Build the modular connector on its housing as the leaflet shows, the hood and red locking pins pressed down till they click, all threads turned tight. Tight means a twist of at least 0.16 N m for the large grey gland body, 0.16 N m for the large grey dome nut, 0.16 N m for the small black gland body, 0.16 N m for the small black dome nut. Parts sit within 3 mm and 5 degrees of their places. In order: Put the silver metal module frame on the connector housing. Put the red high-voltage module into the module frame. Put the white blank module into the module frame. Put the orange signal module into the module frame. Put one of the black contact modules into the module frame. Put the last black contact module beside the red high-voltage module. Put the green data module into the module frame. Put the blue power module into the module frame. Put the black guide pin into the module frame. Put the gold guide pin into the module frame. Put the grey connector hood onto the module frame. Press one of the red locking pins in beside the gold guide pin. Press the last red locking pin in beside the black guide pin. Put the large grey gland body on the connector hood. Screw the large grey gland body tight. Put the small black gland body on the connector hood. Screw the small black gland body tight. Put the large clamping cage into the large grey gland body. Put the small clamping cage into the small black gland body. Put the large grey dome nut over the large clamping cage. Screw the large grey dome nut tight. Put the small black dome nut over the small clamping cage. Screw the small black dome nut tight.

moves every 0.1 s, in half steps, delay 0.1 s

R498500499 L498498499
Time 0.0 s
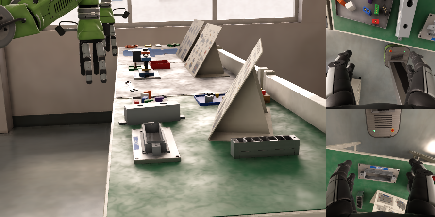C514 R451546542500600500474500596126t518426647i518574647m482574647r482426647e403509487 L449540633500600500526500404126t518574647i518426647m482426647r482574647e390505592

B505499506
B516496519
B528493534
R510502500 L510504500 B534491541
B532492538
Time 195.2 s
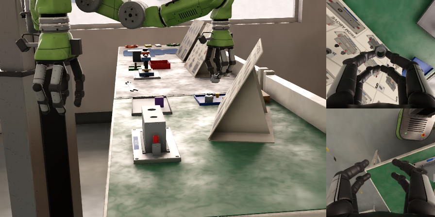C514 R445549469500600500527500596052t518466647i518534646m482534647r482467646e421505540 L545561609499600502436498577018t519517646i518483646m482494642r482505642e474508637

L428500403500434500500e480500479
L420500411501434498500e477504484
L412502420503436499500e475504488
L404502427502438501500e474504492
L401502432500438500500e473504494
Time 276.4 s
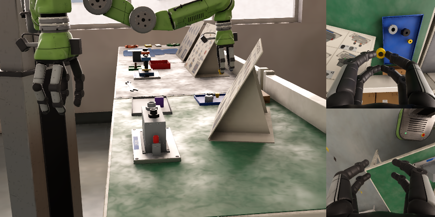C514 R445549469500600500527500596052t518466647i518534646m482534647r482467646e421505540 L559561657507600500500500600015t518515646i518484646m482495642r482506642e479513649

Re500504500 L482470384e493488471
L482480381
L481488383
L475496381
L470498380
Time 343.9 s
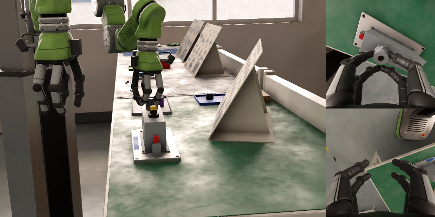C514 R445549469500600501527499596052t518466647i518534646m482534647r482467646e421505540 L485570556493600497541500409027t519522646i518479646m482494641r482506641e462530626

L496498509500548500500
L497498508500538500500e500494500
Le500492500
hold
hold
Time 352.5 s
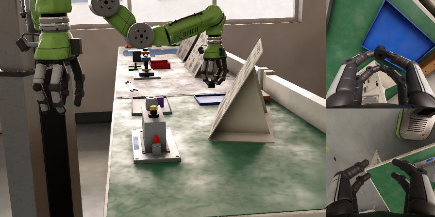C514 R445549469500600500527500596052t518466647i518534646m482534647r482467646e421505540 L552575667502600496572501569021t518517646i518481647m482494642r482505643e477527651

L505458390501430506500
L500462386499430504500
L493466386499430504500
L486470386501432503500
L478474386501434503500
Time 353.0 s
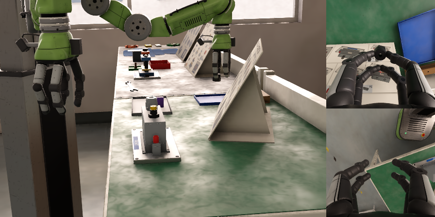C514 R445549469500600500527500596052t518466647i518534646m482534647r482467646e421505540 L553565637500600499515501599020t518517646i518481647m482494642r482505643e477518643

L471478386501434503500
L463482388501434503500
L456486390499434502500e491480474
Re500502500 L447490393500434500500e488484475
L440494396502434501500
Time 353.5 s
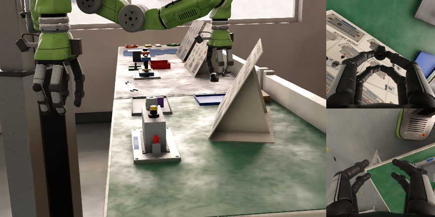C514 R445549469500600501527500596052t518466647i518534646m482534647r482467646e421505540 L544560606500600501455499589020t518517646i518481647m482494642r482505643e475512636

L435496400502434501500
L430496404502436501500
L425496408500436500500e487490477
L422500413500436500500e486500474
L419500413502434501500e489500470
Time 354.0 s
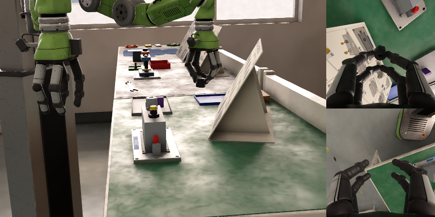C514 R445549469500600501527500596052t518466647i518534646m482534647r482467646e421505540 L526559580499600503412498547020t518517646i518481647m482494642r482505643e471508629

L416498414502436501500
L415500415501436498500
L414500417501436498500e488488460
L414500420503436499500e490492454
L414500420503436499500e489486449
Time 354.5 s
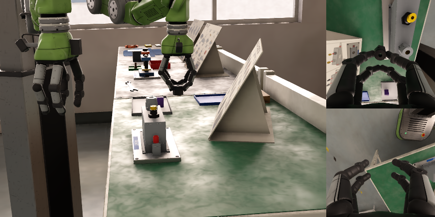C514 R445549469500600500527500596052t518466647i518534646m482534647r482467646e421506540 L504559556498600505401499489020t518517646i518481647m482494642r482505643e468504618

L426498430501446498500
L446500451501460498500
L466500472500474500500
L480498486497486501500
L491498496497494501500
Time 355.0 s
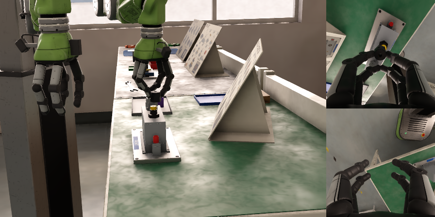C514 R445549469500600501527499596052t518466647i518534646m482534647r482467646e421505540 L489559541497600507412501452020t518517646i518481647m482494642r482505643e466501610

hold
hold
hold
hold
L499498502
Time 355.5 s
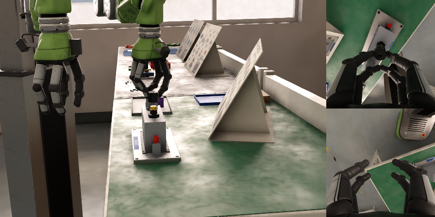C514 R445549469500600501527499596052t518466647i518534646m482534647r482467646e421505540 L489559541497600506413500450020t518517646i518481647m482494642r482505643e466501610

hold
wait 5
L499498504
hold
L499500504
hold
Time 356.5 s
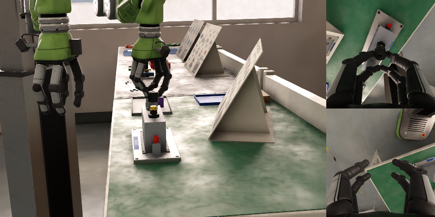C514 R445549469500600501527499596052t518466647i518534646m482534647r482467646e421505540 L489559541497600506413500450020t518517646i518481647m482494642r482505643e466501610

hold
hold
L498502503
L498508503498500499500
L497510505497500498500
L498510503
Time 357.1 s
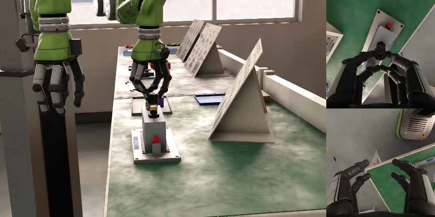C514 R445549469500600501527499596052t518466647i518534646m482534647r482467646e421505540 L489561541497600505413500450020t518517646i518481647m482494642r482505643e466502611

L497508501
L499510502
L499510502
L501510503
L499510504
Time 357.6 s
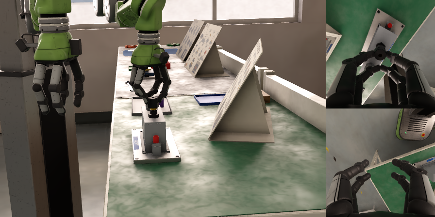C514 R445549469500600501527499596052t518466647i518534646m482534647r482467646e421505540 L489564541498600505413500450020t518517646i518481647m482494642r482505643e465503611

L498510503
L498510503
L499510502
L499508502
hold
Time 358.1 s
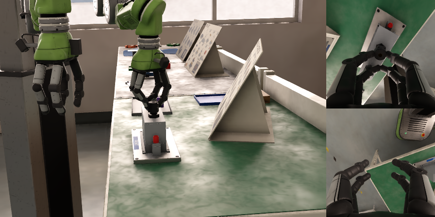C514 R445549469500600501527499596052t518466647i518534646m482534647r482467646e421505540 L488566541498600505413500450020t518517646i518480647m482494642r482505643e465504611

hold
L504500505500526500500
L507500507500558500500
L512500508500584500500
L515500506500600500500
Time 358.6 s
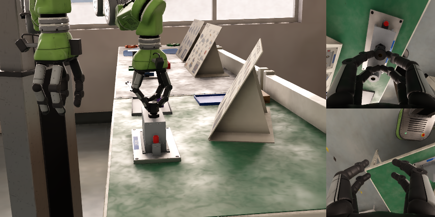C514 R445549469500600501527499596052t518466647i518534646m482534647r482467646e421505540 L490566542500600505401500486020t518517646i518480647m482494642r482505643e465506612

L516500501500608500500
L516500499500610500500
L513500495500610500500
L512500493500612500500
L510500490500612500500
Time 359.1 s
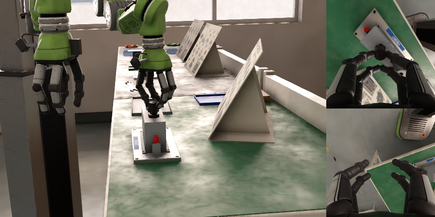C514 R445549469500600501527499596052t518466647i518534646m482534647r482467646e421505540 L494566540504600503437500578021t518517646i518480647m482494642r482505643e466510611

L506500487500610500500
Re500498500 L503500488498610499500e502524494
Re500496500 L499500487498612499500e502524494
Re500496500 L496500488500610500500e501518491
L493500488500610500500
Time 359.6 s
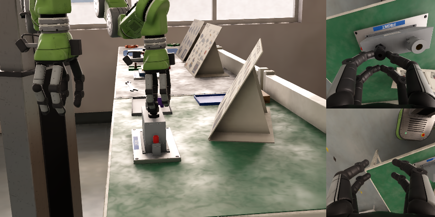C514 R445549469500600501527499596052t518466647i518534646m482534647r482467646e421505540 L496566536504600498535501594020t518517646i518480647m482494642r482505643e467515609

L490500490500610500500
L487500491498610499500
L485500494498610499500
L482500498500612500500
L483500500500610500500
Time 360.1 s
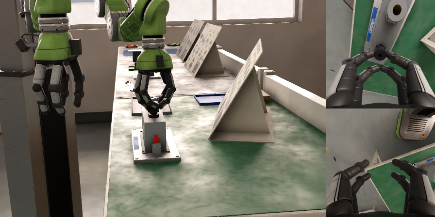C514 R445549469500600501527499596052t518466647i518534646m482534647r482467646e421505540 L492566533500600495598501517020t518517646i518481647m482494642r482505643e467518608

L483500503500610500500
L483500508500610500500
L483500510498612499500
L485500514498612499500
L489500517500610500500
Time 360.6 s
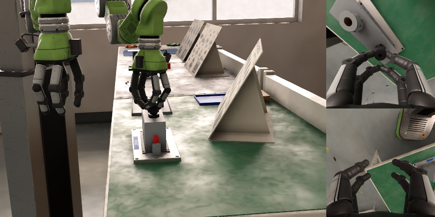C514 R445549469500600501527499596052t518466647i518534646m482534647r482467646e421505540 L488566534496600497565500424021t518517646i518481647m482494642r482505643e466521608

Re501498498 L490500518500610500500e499516497
L495500518500606500500
L498500518500592500500
L500500514500572500500
L499500509500540500500
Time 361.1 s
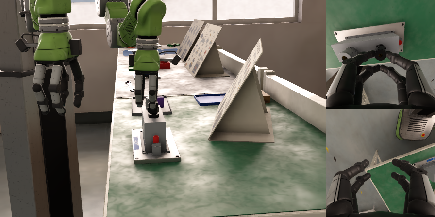C514 R445549469500600501527499596052t518466647i518534646m482534647r482467646e421504540 L486567538495600501481500402021t518517646i518481647m482494642r482505643e466524608

L499500504
hold
hold
L499500502500502500500t500491497i500514495m500506497r500493497
L499500502500504500500t501500500i500501500m500501500r500499500
L498500503500500500500t500501500i500499500m500499500r500501500
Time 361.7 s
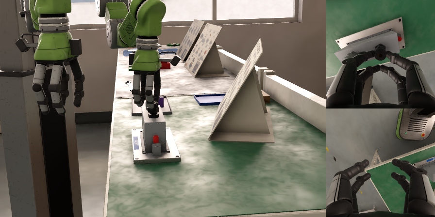C514 R445549469500600501527499596052t518466647i518534646m482534647r482467646e421504540 L487567538495600502474500403021t518518647i518480647m482494643r482505643e466524608

Lt500502500i500499500m500499500r500502500
L501500503500498500500t500502500i500499500m500498500
L499500502500494500500t500502500i500498500m500498500r500502500
L498498499500472500500t500508500i500492500m500487502r500514502
L499498494499444502500t500508500m500484503r500518503
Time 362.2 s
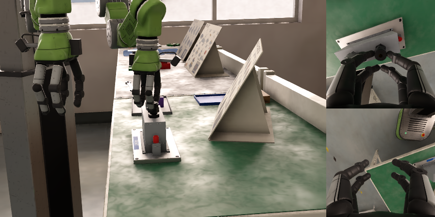C514 R445549469500600501527499596052t518466647i518534646m482534647r482467646e421504540 L486567538495600502479501402028t519522647i518477647m482490643r482508643e466524608

L500498490497416501500t500505500i500496500m500485503r500516503
L501500488497398501500
L505500489497392501500m500495501
L510500490498390499500r500502500
L511500491498390499500
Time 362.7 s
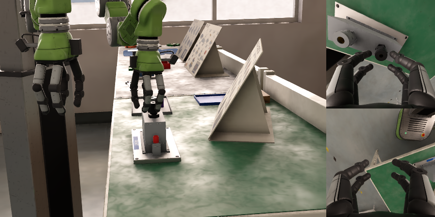C514 R445549469500600501527499596052t518466647i518534646m482534647r482467646e421504540 L488567534496600496561499421041t519528647i518472647m482473647r482526647e466521608

L512500493497390501500r500501500
L513500499497390501500e502498501
L514500500499390502500
L515500503499390502500
L514500507498388499500
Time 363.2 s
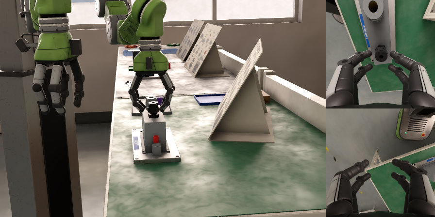C514 R445549469500600501527499596052t518466647i518534646m482534647r482467646e421505540 L491567533501600493599499512040t519528647i518472647m482472647r482527647e466519609

L512500511498388499500
L511500512498390499500
L509500516500390500500
L506500516499390502500e500490500
L505500518497390501500e500494500
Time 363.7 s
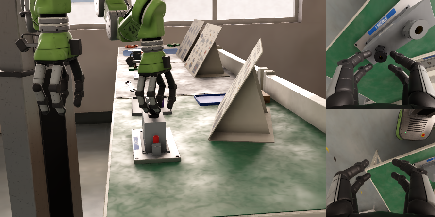C514 R445549469500600501527499596052t518466647i518534646m482534647r482467646e421505540 L495568535507600498540500592040t519528647i518472647m482472647r482527647e466516610

L502500518500390500500
L498500518500390500500
L493500517500390500500
L490500515498390499500
L488500514500390500500
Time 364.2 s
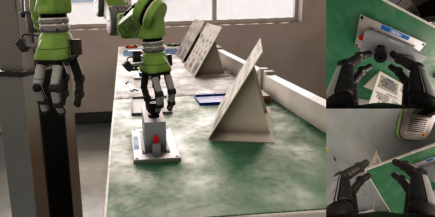C514 R445549469500600501527499596052t518466647i518534646m482534647r482467646e421504540 L494568540506600504441500581040t519528647i518472647m482472647r482527647e466512610

L488500511499388502500
L486500510499392502500
L486500507500408500500e500490500
L488500504500428500500
L493500503500460500500
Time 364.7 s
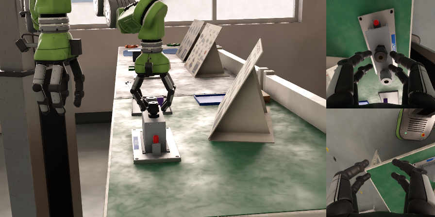C514 R445549469500600501527499596052t518466647i518534646m482534647r482467646e421504540 L491569542500600507400500499040t519528647i518472647m482472647r482527647e466507610

L499498502
L499498502500498500500
hold
hold
Lt500497500i500504500m500503500r500497500
Lt500491500i500509500m500509500r500492500
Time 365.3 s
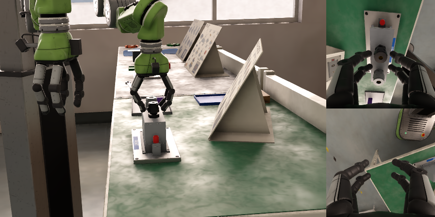C514 R445549469500600501527499596052t518466647i518534646m482534647r482467646e421504540 L490569542499600507401500488040t519528647i518472647m482472647r482527647e466507610

Lt500487500i500513500m500512500r500488500
Lt500491500i500509500m500509500r500491500
Lt500495498i500508497m500507498r500493498
Lt500489495i500518492m500513494r500487494
Lt500483492i500526487m500520490r500481490
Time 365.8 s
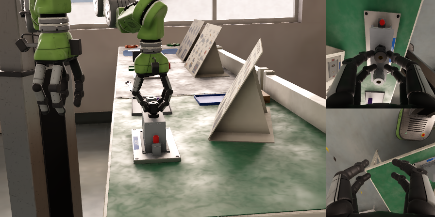C514 R445549469500600501527499596052t518466647i518534646m482534647r482467646e421504540 L490569542499600507401500488025t519520647i518479647m482486646r482514646e466507610

Lm500515492
L501498503498504499500t500481492i500527489m500512495r500488495
L503498502498528499500r500489496
L506498502500556500500
L510498500500582500500
